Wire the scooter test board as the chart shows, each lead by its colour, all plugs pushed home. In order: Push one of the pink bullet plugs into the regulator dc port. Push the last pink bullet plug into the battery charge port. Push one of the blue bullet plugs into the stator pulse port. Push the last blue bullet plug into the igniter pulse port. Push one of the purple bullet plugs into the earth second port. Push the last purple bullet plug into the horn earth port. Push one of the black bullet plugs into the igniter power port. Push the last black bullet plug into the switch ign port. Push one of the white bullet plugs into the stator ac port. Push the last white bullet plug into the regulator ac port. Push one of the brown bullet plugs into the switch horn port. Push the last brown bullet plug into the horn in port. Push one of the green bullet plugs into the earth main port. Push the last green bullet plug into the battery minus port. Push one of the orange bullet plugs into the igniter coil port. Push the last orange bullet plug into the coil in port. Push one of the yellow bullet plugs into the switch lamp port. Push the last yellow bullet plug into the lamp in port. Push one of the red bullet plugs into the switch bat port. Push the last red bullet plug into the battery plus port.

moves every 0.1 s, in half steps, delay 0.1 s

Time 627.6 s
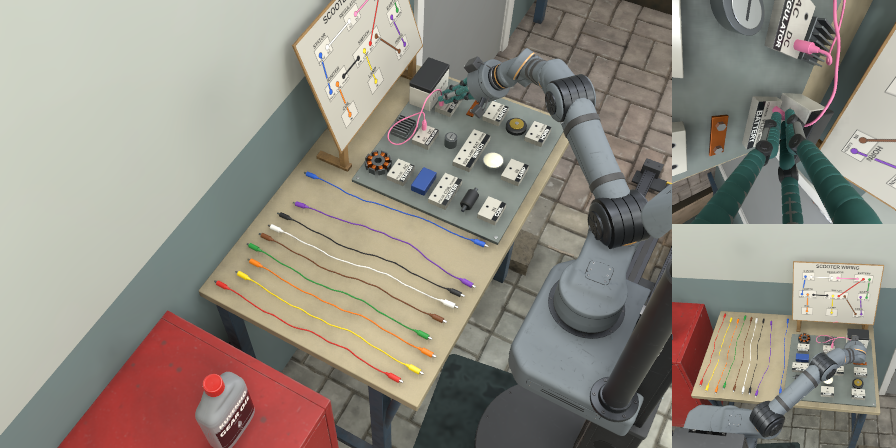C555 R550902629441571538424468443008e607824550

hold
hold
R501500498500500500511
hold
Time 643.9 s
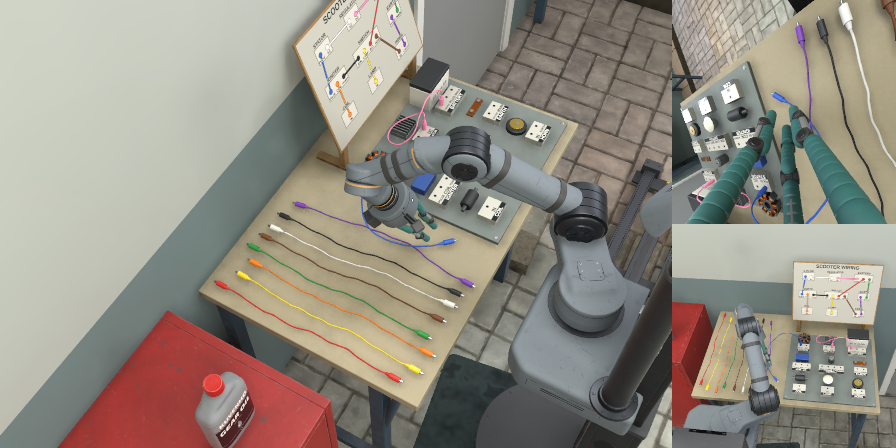C555 R530899517549586516486525404024e545804497

R513530500e503514500
R504514501
hold
hold
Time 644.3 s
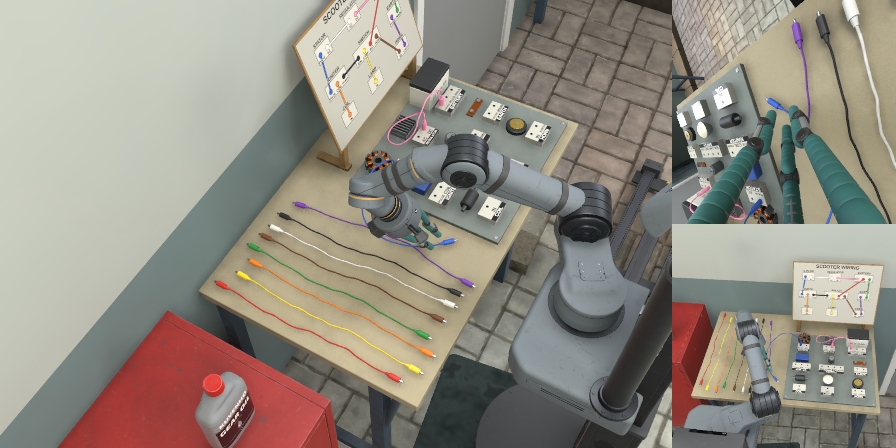C555 R532904516549586517487526404024e544809496

hold
R506506502502502494500
R511510506503504487500
R512510507505504481500
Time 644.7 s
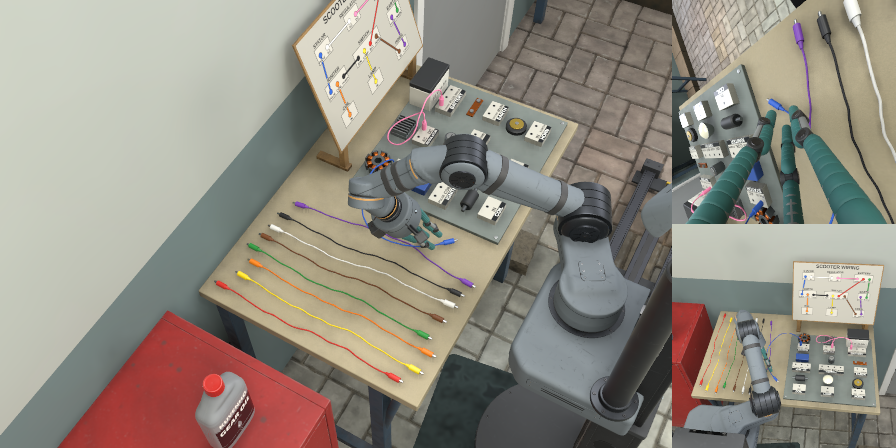C555 R532905516550585517487527405024e544810496

R511510509506506477500
R509510505507506475500
R509512505507506475500
R509512505507504475500
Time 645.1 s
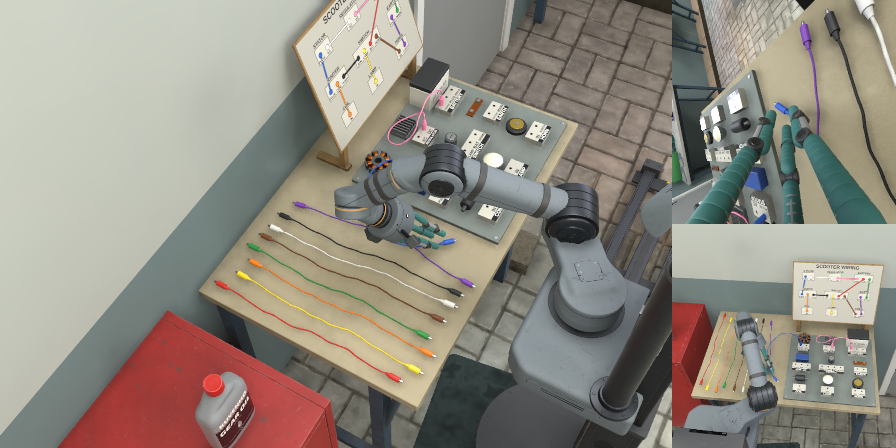C555 R535907518564575517487533406024e534817497

R511512506506504477500
R513516506505504481500
R516518505506502487500
R515516504503500493500
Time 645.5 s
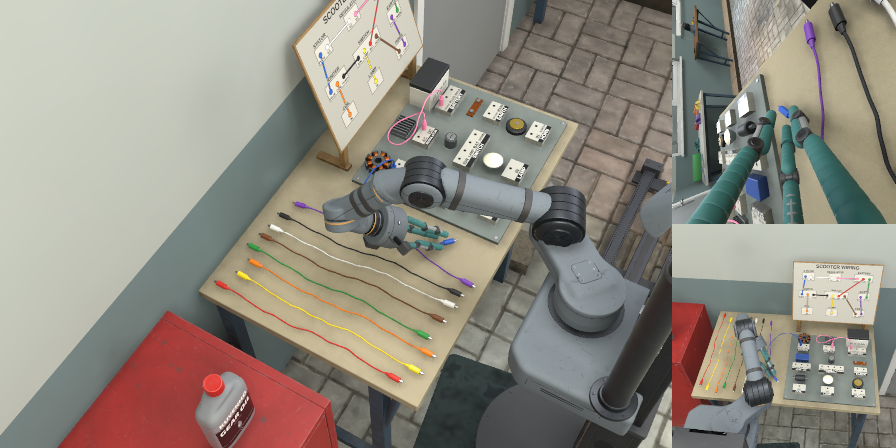C555 R537910519577562517490539408024e525827498

R507512503501500498500
R503510503
R500508500500500500497
R500508500
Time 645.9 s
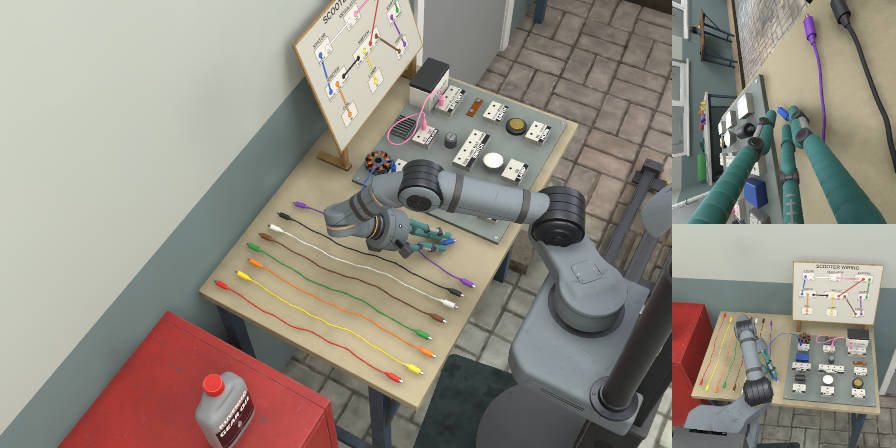C555 R539913520579559518491541409024e524830498

R501510498
R501510498499500502490
R501512498499500502490
R503510500497500500491
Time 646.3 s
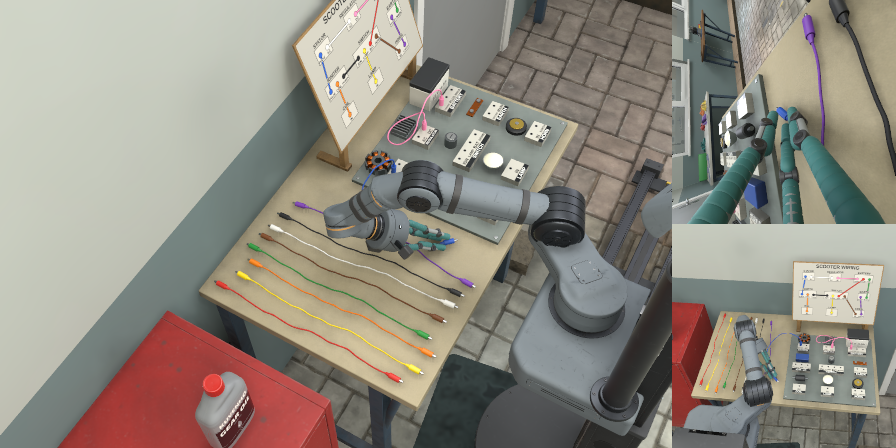C555 R539913520579559518491541409016e523830498

R502508501497500500496
R502506501499500502500
hold
R503506500499500502497
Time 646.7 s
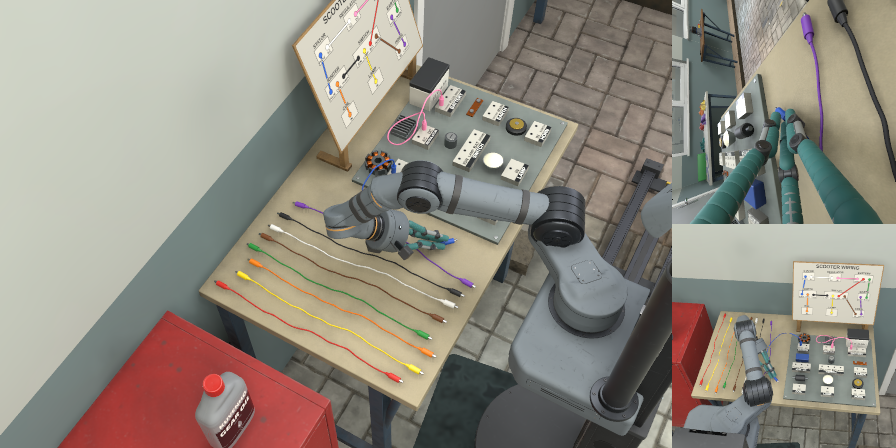C555 R539913520579559518491541409010e523831498

hold
hold
R502490501
R503472503
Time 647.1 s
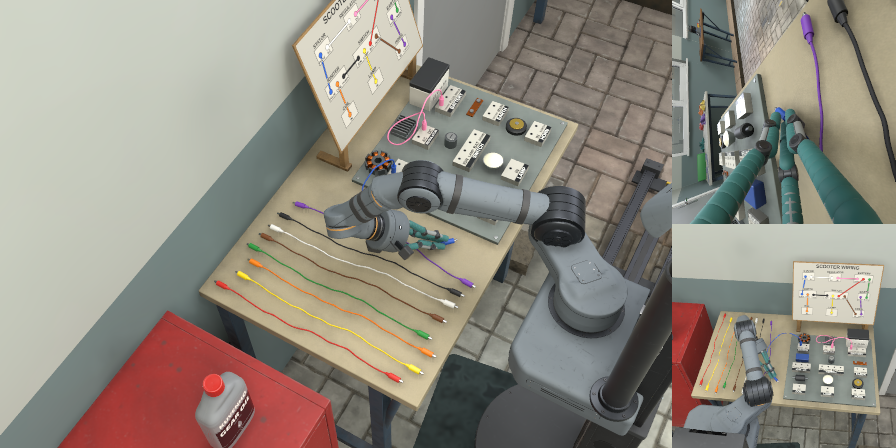C555 R539913520579559518491541409009e524830498

R501444508494500511500
R502426514488500521500e562416519
R505430519482500532500
R506442521478498536500
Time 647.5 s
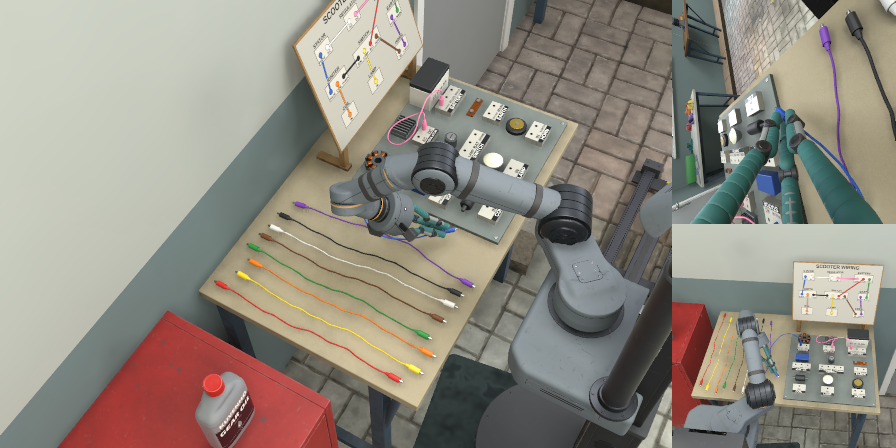C555 R539901522571569515487534407009e531818500

R504452521477498538500
R501456521479498539500
R501458524480498541500
R503458525480496541500
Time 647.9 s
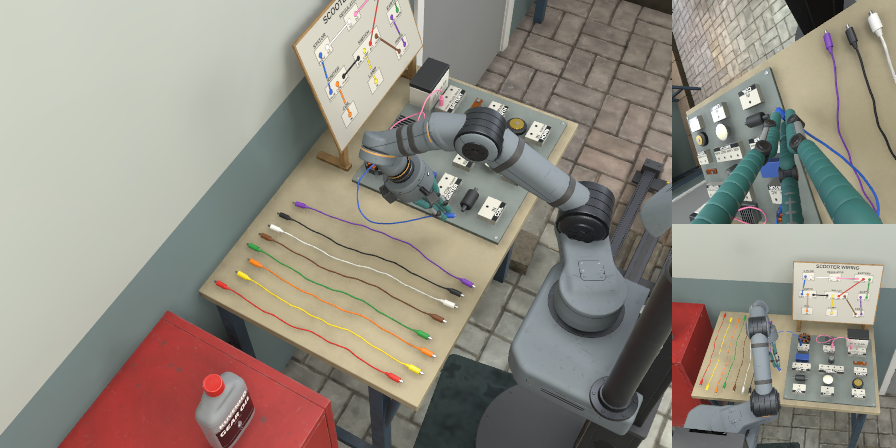C555 R540891526550586505482516403009e552801505

R503462528483496540500
R502464530483496540500
R502468532482496542500
R500472538483496543500
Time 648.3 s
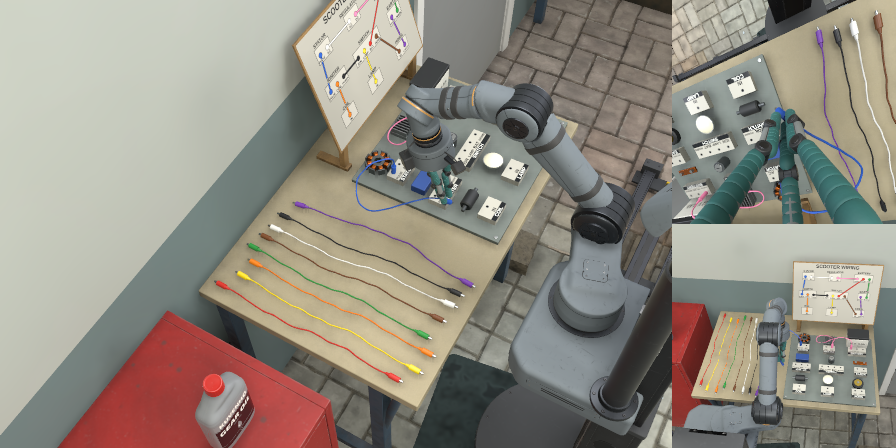C555 R541882533518598492484494401009e573791510

R499480543485496544500
R499490546485496544500
R500500548488496544500
R500508551488496544500
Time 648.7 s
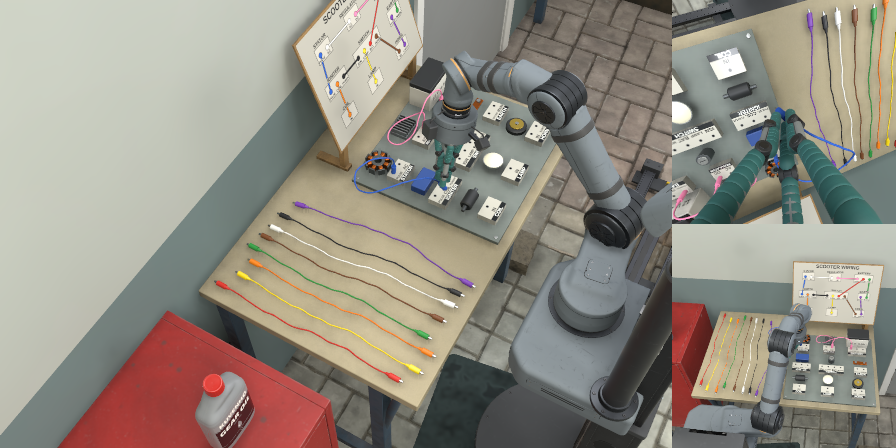C555 R541878542486597480492479402009e589788516

R498520550489496545500e553542545
R498536544491498544500e546550548
R501554531492498535500e532548544
R501568518496500525500e516540538
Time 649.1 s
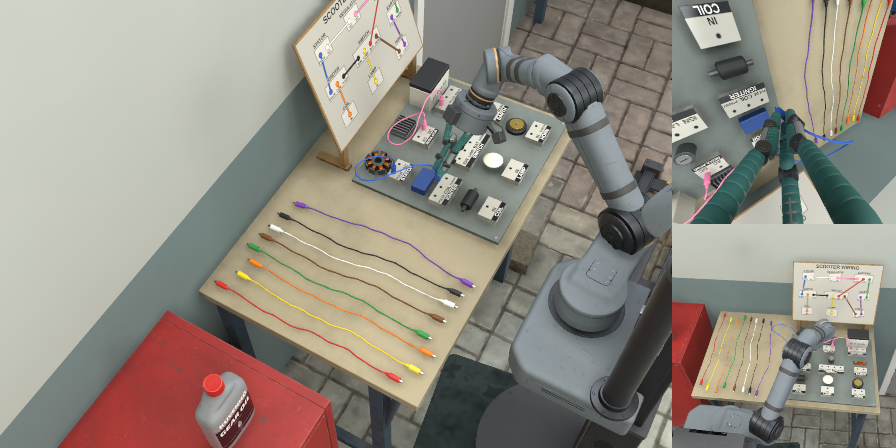C555 R541883551460588473502472404009e600796525

R499558507497500513500
R500538500499500504500
R500518497
R500506497
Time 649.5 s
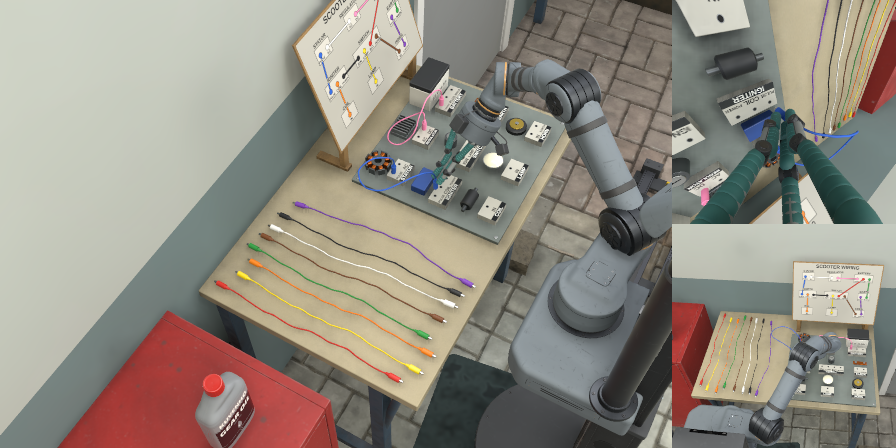C555 R541894554450581471507470405009e601803531

hold
hold
hold
hold
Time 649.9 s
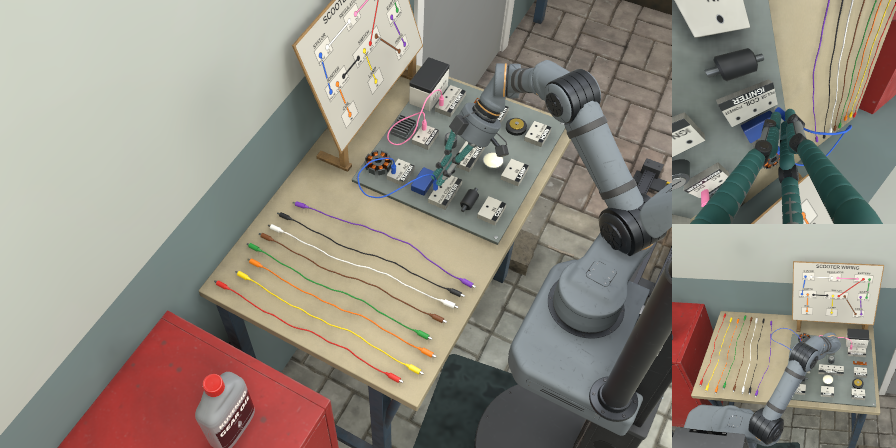C555 R541895554450582471506470405009e601803531

hold
hold
hold
R501508498
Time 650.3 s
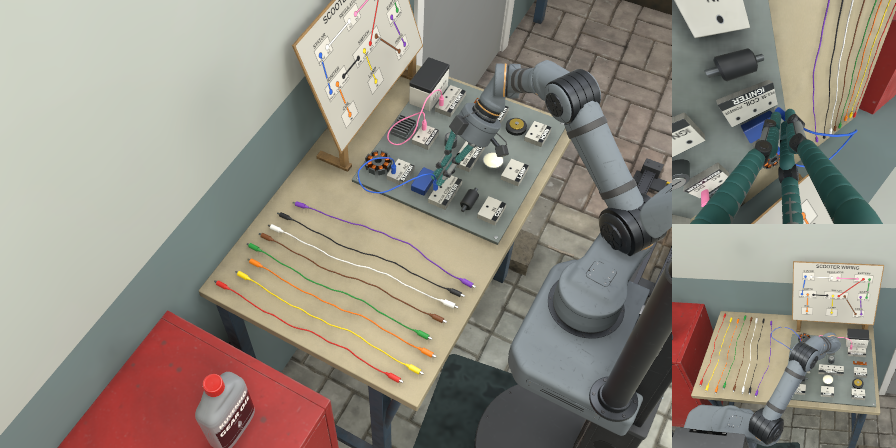C555 R541895554450582471506470405009e601803531

R501518498
R501520498
R500516500
R500512500
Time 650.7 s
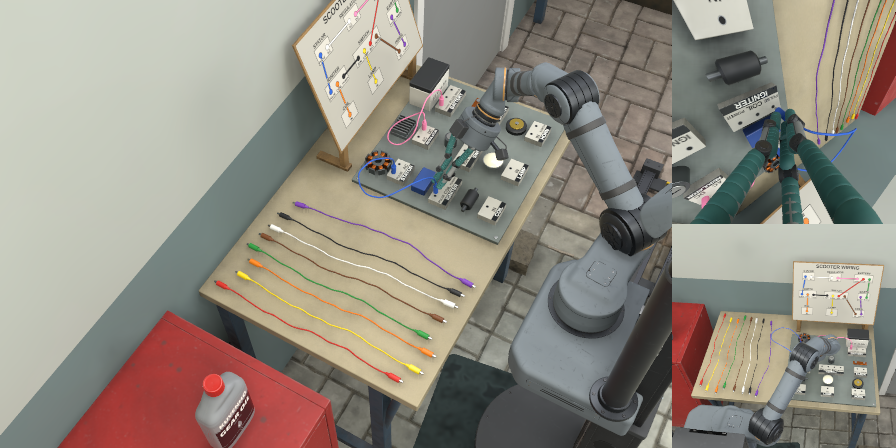C555 R541898553450582471506470405009e601804532

R500510500500500500495
R500512500
R500514500
R502516501
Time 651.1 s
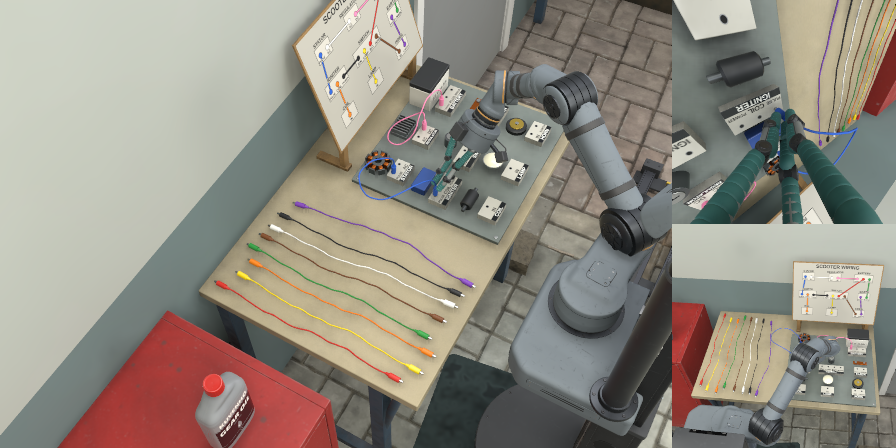C555 R541900553450581470506470405009e600806533

R502520501
R503522503
R503522503
R502516501
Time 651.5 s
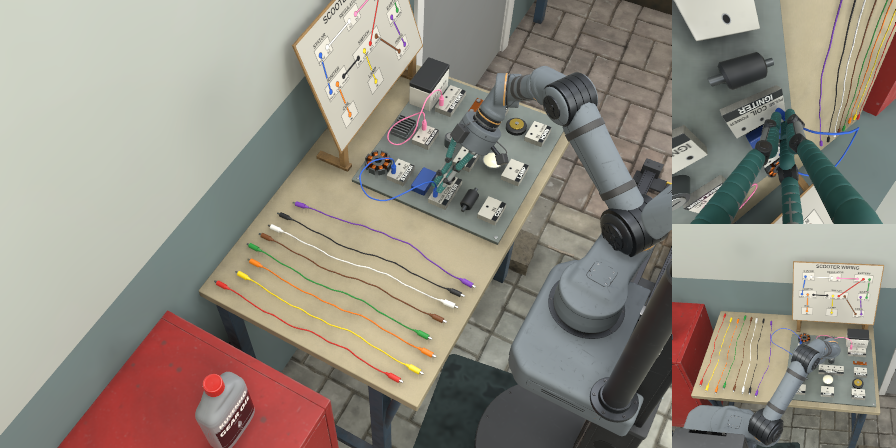C555 R541902553449581470507469405009e601807534

hold
R500508500
R500502500
R500500500
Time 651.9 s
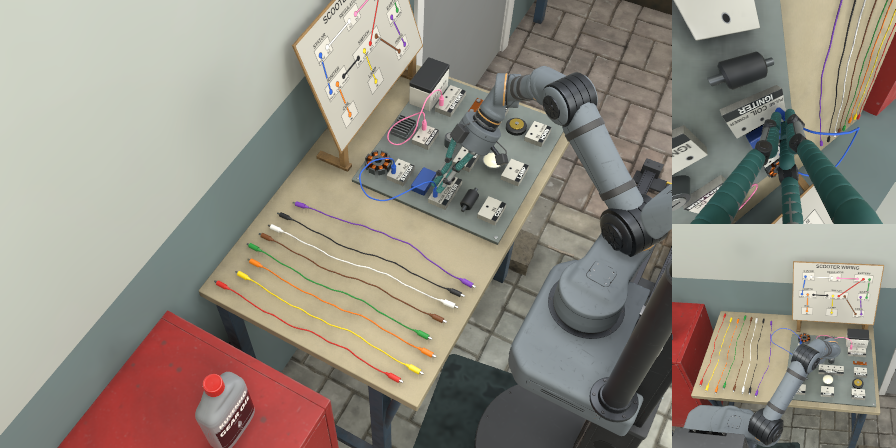C555 R541902554449581470507469405009e601807534

hold
hold
R501500498500500500510
hold
hold
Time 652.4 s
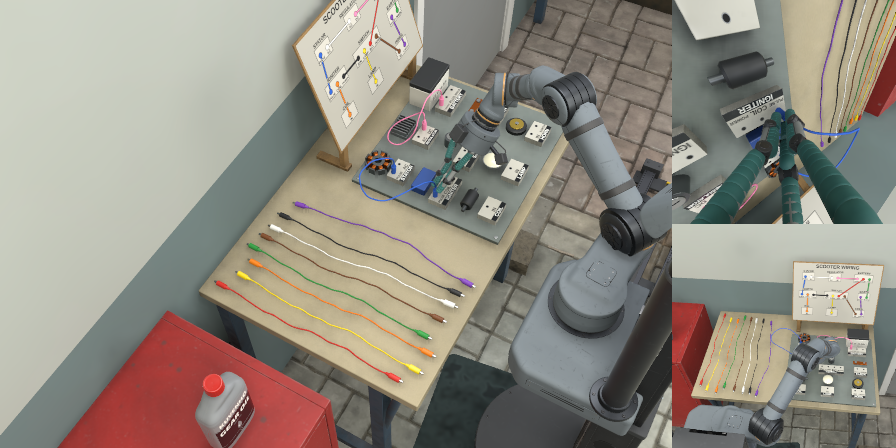C555 R541902554450581471506470405009e600807533

hold
hold
hold
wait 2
R506488505
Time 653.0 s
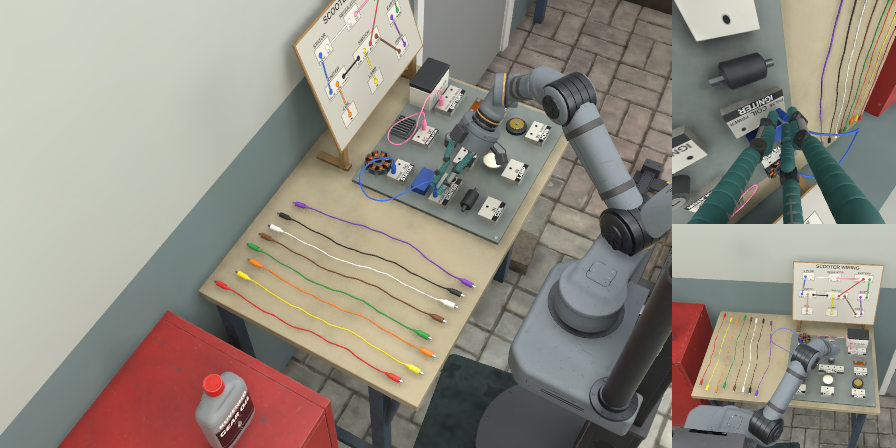C555 R541902553450581471506470405019e600807533

R514470508
R522440505498502496500
R524414499495504491505
R514398486488508477500
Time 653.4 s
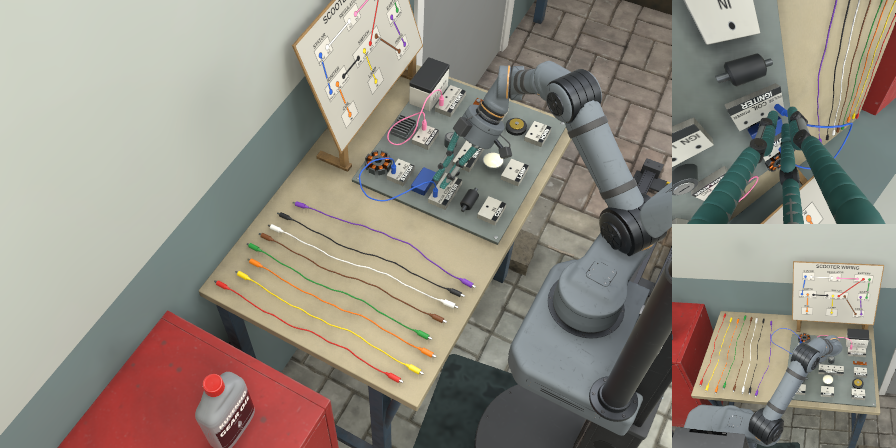C555 R543897554450582471506470405019e603803532

R503400471477514461500
R493418458475518452500
R491436447476520447500
R493456433478522444500
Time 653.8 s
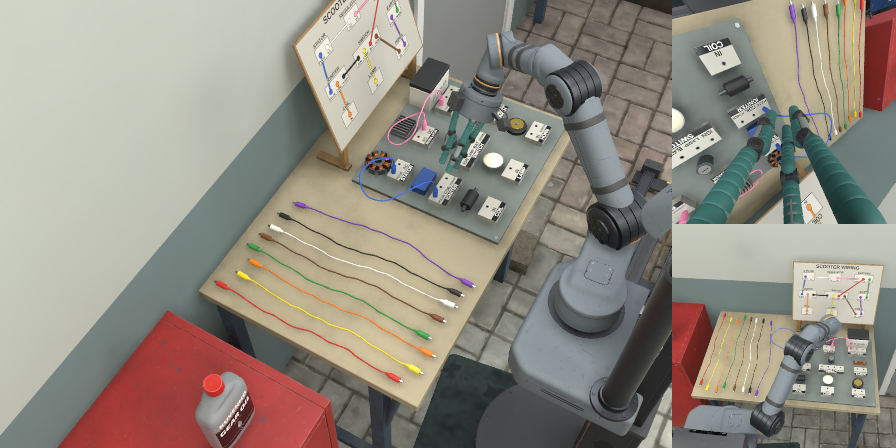C555 R545874549468588464487458410024e597792527

R492474424482522442500
R490494420486522440500
R489512422489522440500
R489528424492522440500e418528490
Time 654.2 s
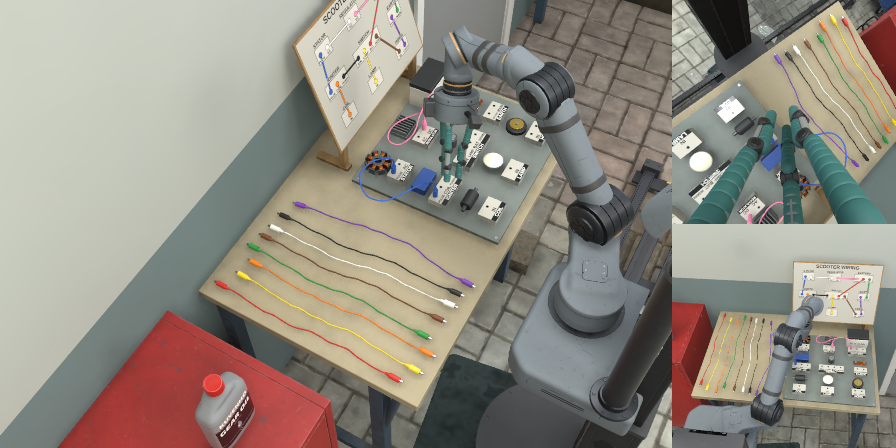C555 R544867534498590456454460421024e582790522

R490540430496522441500
R492552437502520440500
R490558443505518440500
R489562450508518442500
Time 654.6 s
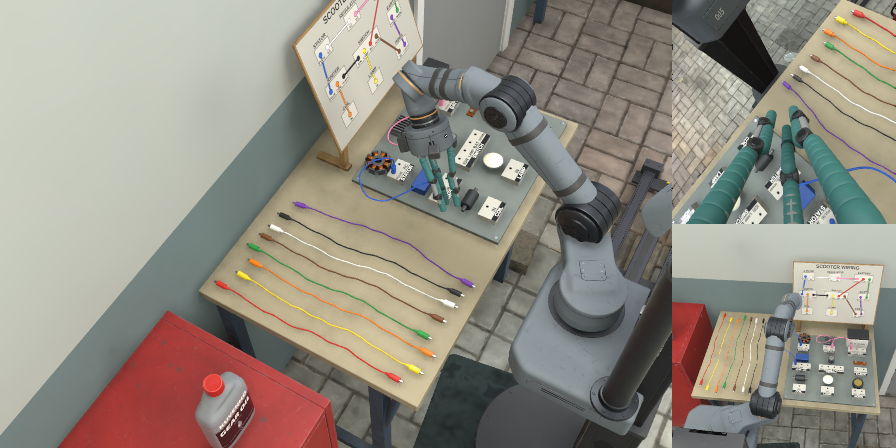C555 R542876519530582451428486432024e564797520

R491566454511516442500
R493576451514512444500
R496584448515510453500
R502580453512506469500
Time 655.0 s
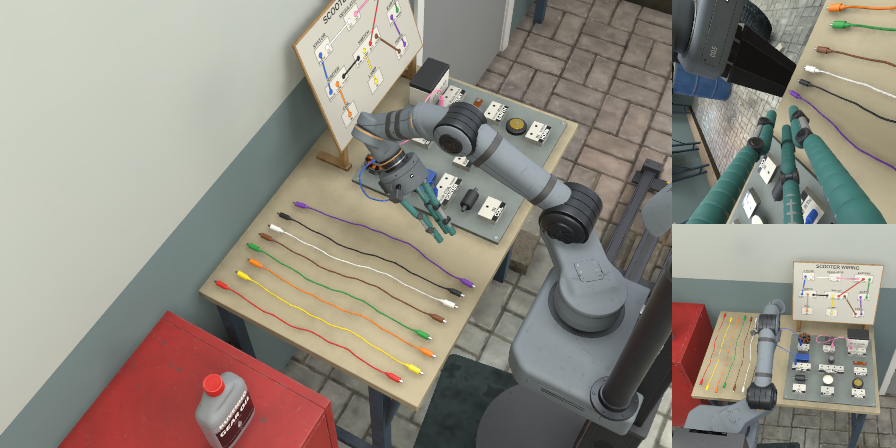C555 R540888509555568451422520441024e541813518

R508570465507504485500e481560485
R509550479
R510530490502500501500
R505512497
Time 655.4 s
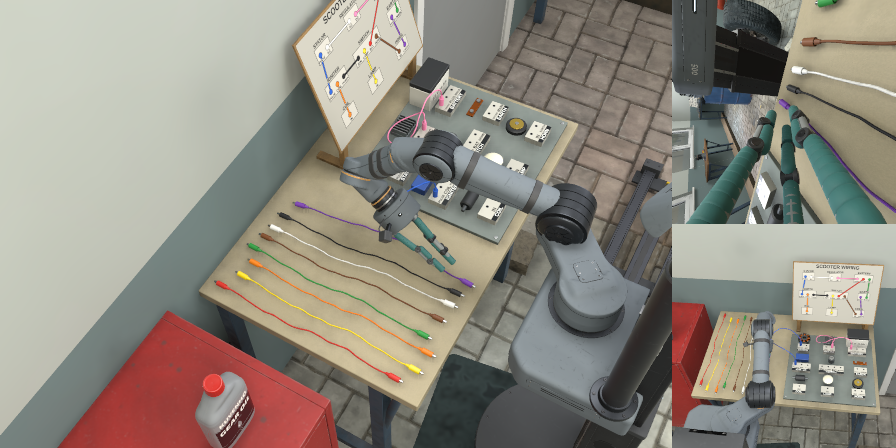C555 R540906500567558453427541446024e534827514

hold
R500500500
hold
R501500498
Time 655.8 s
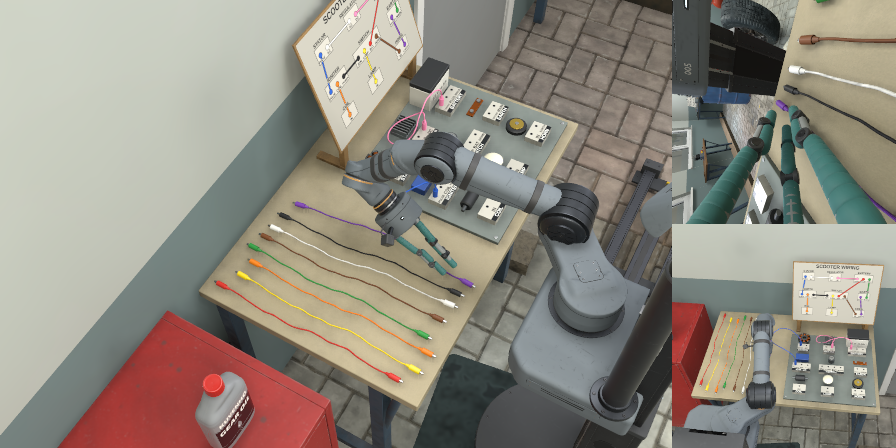C555 R541907499567559454427541446024e534828514

R511504493
R523508485499502502500
R532514479
R532520479500502500500
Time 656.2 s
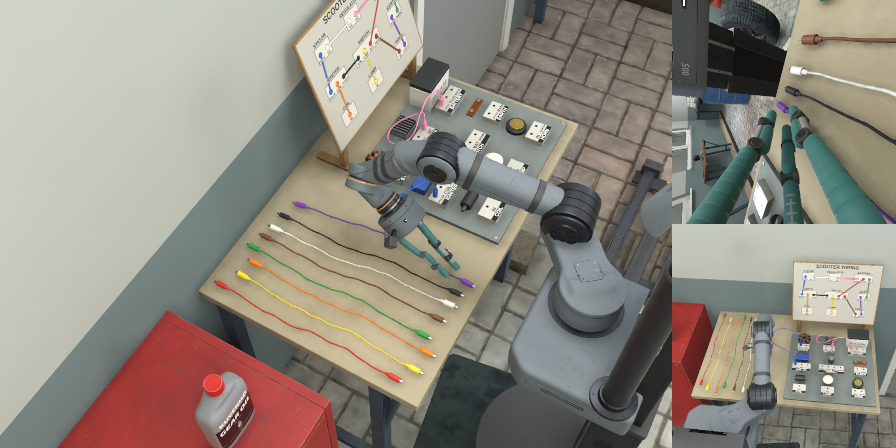C555 R544909497566559453426540446024e536827514

R520518485
R508514493
R504510498
R503508500500500500497
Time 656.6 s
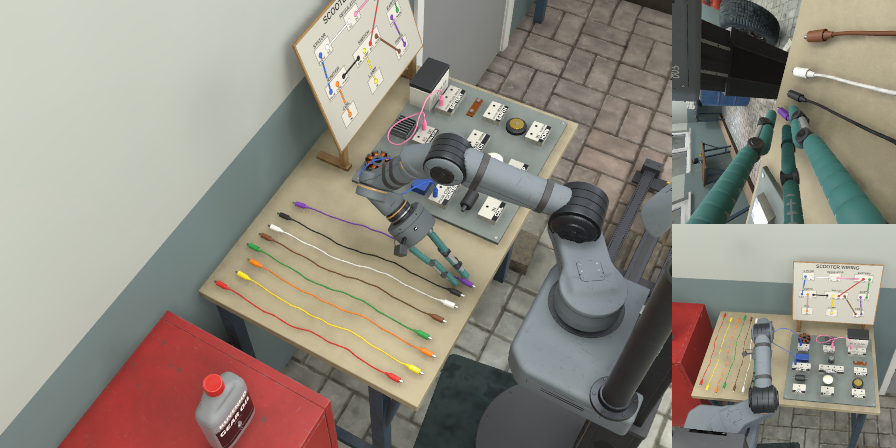C555 R548912494566559453426540447024e539828513

R501508498
R501510498499500502490
R501510498499500502490
R500508497499500502491
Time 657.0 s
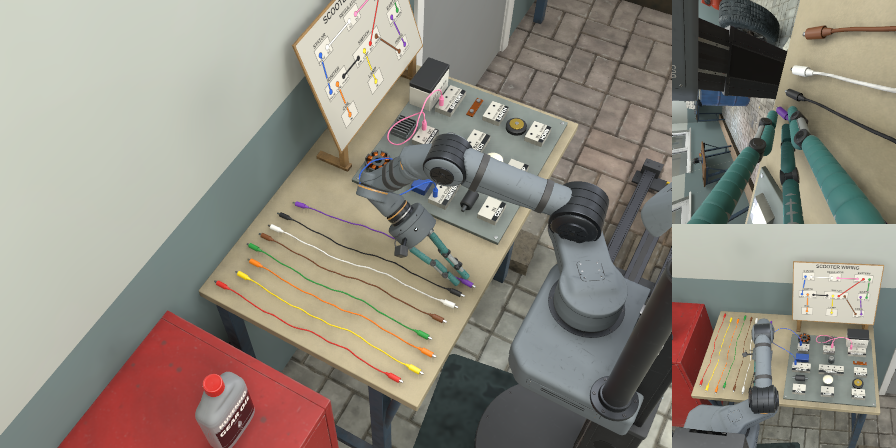C555 R549913494566559453426541447020e538828513

R498506493
R499504494499500502497
hold
hold
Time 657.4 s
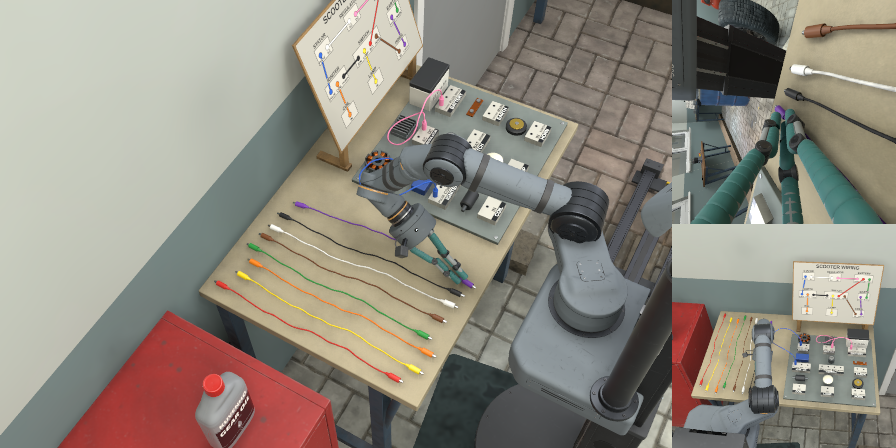C555 R549914494566559453426541447009e538829513

R500504497
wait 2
R500490497
R500472500
R505444517500502503500
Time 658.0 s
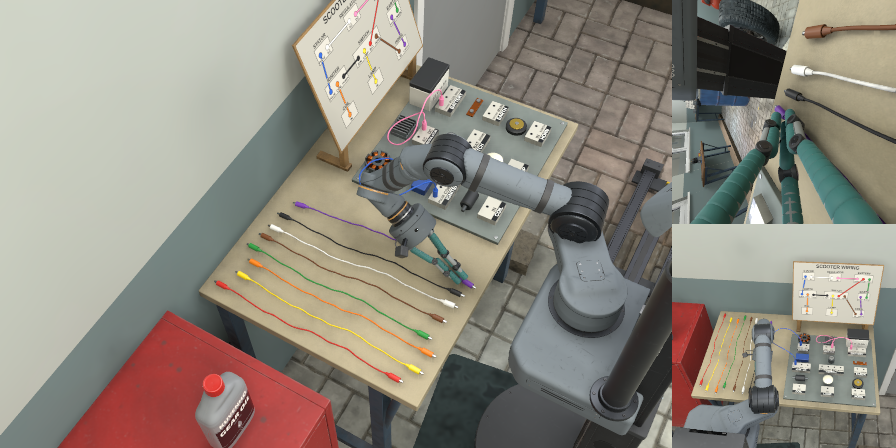C555 R549913494566559453426540446008e539828513

R508422538502500507500
R515410558504500511500
R519406572506498518500e567420518
R521410579508496525500
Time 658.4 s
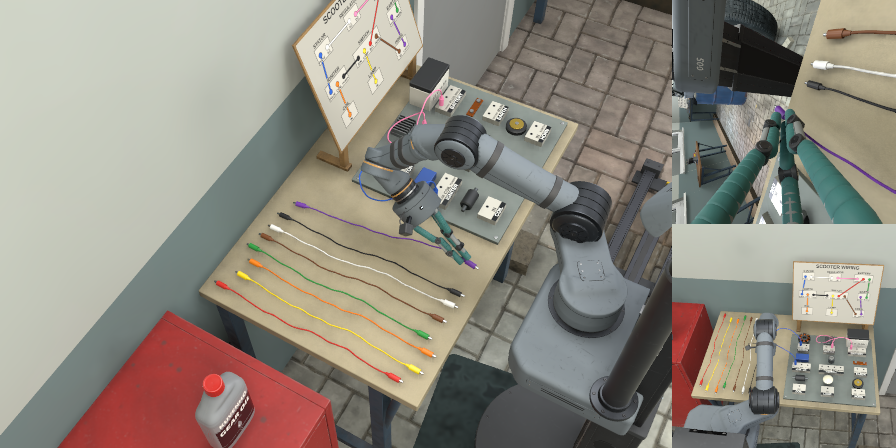C555 R550900500563562454424538447009e546814515

R524418578512496530500
R523430580512496533500
R523438583512494533500
R523448586514494534500
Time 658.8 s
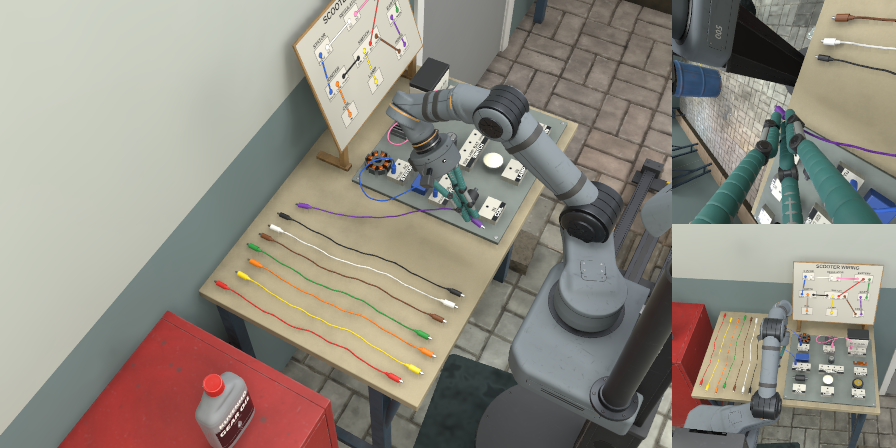C555 R555879519546580461418523448009e565796517

R524456588515494535500
R526464593516494534500
R526472595516494534500
R526482598518494532500e571494511
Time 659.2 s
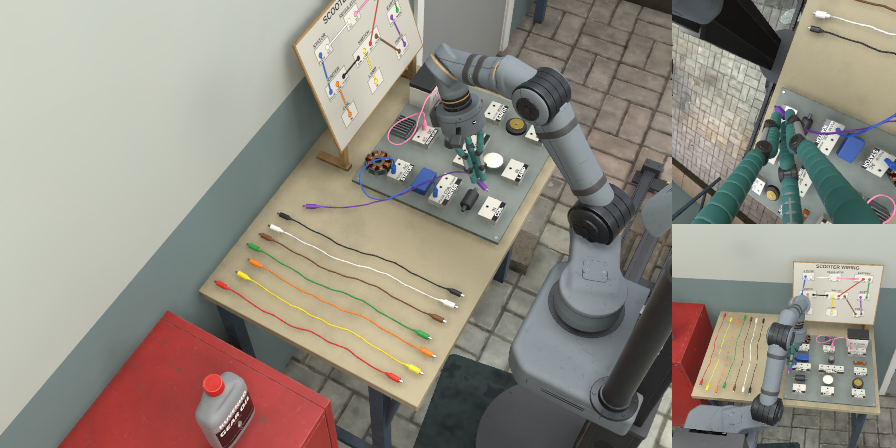C555 R561869538524593473416506446008e583787518

R526488598519494533500
R528496599521494535500
R525500600521492535500
R524504601521492535500
